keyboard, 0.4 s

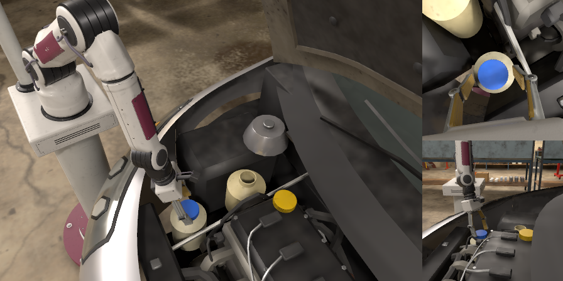R -53 921 541, 32 95 3, 10 0 -100, 91. Camera 1229, 2 75 67, 100 -3 0

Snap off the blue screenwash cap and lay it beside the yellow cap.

> f6 s1
